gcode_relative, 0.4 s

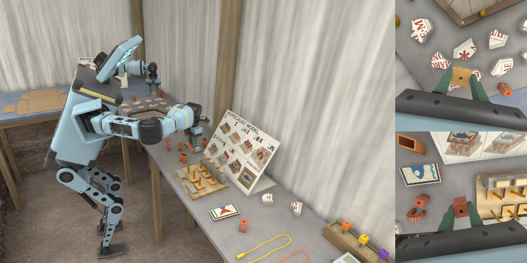R 536 -312 969, 0 0 -100, 32 -95 0, 29. L 467 533 963, 0 1 -100, -92 38 0, 42. Base. Camera 157 -1502 1738, 28 83 -48, 95 -30 4

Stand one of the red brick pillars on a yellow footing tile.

T1 G91 G1 X-2.4 Y-20.5 Z24.9 A0.0 B0.0 C0.0 S22.2
T2 G91 G1 X4.3 Y-94.8 Z2.5 A0.2 B0.0 C-5.7 S33.6
